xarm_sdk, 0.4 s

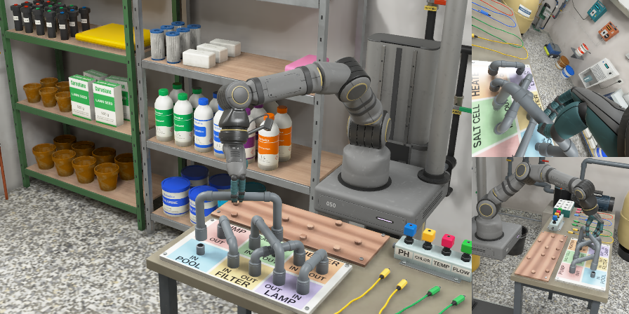R 576 -86 1032, -16 -8 -98, 85 50 -18, 14, tips 13 25 104, 17 52 105, 4 52 105. Base. Camera 1722 659 1752, -76 -50 -42, -55 84 0
arm.set_servo_cartesian([575.7, -85.7, 1031.9, -169.8, -0.3, 120.5])
arm.set_gripper_position(153)
arm.move_thumb(12.8, 24.9, 104.0)
arm.move_index(17.2, 51.8, 105.2)
arm.move_middle(3.8, 52.1, 105.3)
base.move(0.0, 0.0, 0.0)

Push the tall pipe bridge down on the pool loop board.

arm.set_servo_cartesian([576.8, -85.8, 1024.5, -170.1, 0.1, 120.5])
arm.set_gripper_position(3)
arm.move_thumb(13.8, 40.9, 100.0)
arm.move_index(16.8, 40.6, 101.4)
arm.move_middle(4.0, 46.0, 102.9)
